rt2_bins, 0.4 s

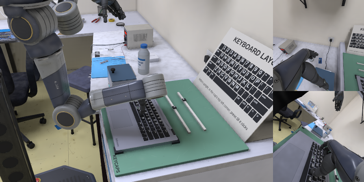R 397 -240 52, 7 25 -97, 25 93 26, 47, tips 15 4 124, 15 90 125, 6 43 74, -10 39 64, -21 38 58. L 451 137 283, 16 -48 -86, -91 -41 6, 96, tips 15 12 123, 21 -106 124, 4 -106 125, -13 -107 122, -28 -104 102. Base. Camera 46 -962 607, 36 77 -53, 90 -43 0

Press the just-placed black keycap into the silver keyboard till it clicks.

0 128 129 116 129 128 128 127 128 127 128 128 128 128 128 128 128 128 128 129 128 129 129 127 129 128 128 128 128 0 128 128 128 128 128 128 128 128 128 128 128 128 128 128 128 128 128 128
